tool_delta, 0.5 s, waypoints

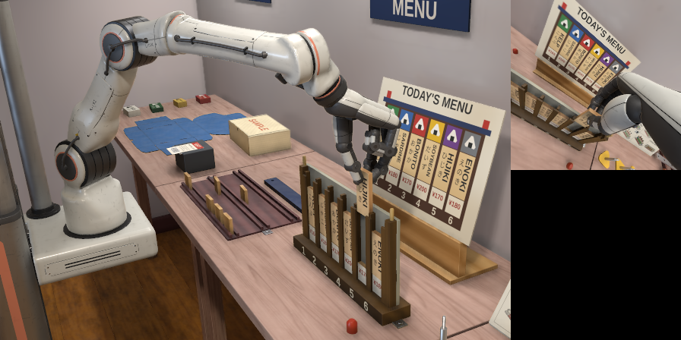R 183 454 1129, 2 100 -1, 90 -1 43, 5, tips 21 54 177, 34 80 178, 9 79 178, -15 61 79, -31 60 72. Base. Camera 732, -3 36 93, 100 8 0

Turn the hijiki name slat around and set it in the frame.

R501500529500500500495t502514495i499493498m499491496r500500500l501500500 B500500500
